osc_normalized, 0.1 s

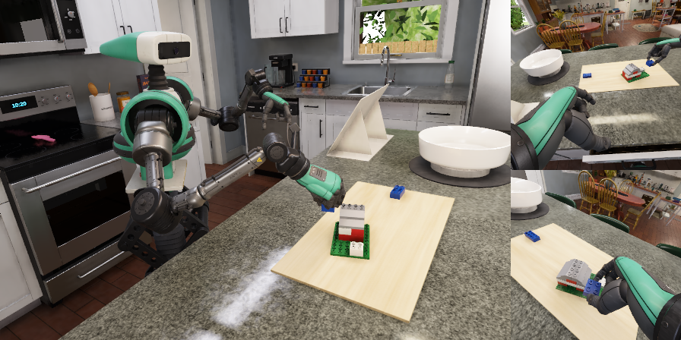R 466 -486 1054, 18 36 -92, 88 -47 -1, 13, tips 15 28 124, 16 67 125, 7 44 64, -10 42 56, -22 42 51. L 418 -39 1147, -21 -44 -87, -90 44 -1, 51, tips 15 -2 124, 15 -92 125, 6 -43 74, -10 -40 66, -21 -39 60. Base. Camera 211 -1261 1468, 9 93 -36, 99 -12 -7

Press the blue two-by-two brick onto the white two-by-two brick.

[0.082, -0.089, -0.009, 0.001, 0.002, 0.026, 1.00, 0.000, 0.000, 0.000, 0.000, 0.000, 0.000, 0.000, 0.000, 0.000, 0.000, 0.000, 0.000, 0.000, 0.000, 0.000, 0.000, 0.000, 0.000, 0.000, 0.000, 0.000, -0.06, 0.000, 0.000, 0.000, 0.000, 0.000, 0.000, 0.000, 0.000, 0.000, 0.000, 0.000, 0.000, 0.000, 0.000, 0.000, 0.000, 0.000, 0.000]
